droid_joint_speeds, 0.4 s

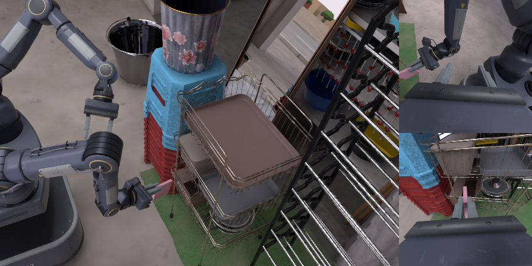R joints 20 57 -15 117 141 66 -5, 525 -276 464, 89 22 -39, 23 -97 -1, 9. L joints -3 49 37 94 14 53 -78, 356 -142 685, -43 -70 -57, -90 37 22, 60. Torso joints 173. Camera 191 -1015 1684, 37 56 -74, 89 -45 10

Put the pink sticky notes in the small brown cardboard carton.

[-0.08, 0.32, 0.13, -0.33, 0.42, -0.04, -0.09, 1.00, 0.00, 0.00, 0.00, 0.00, 0.00, 0.00, 0.00, 0.45, 0.000]
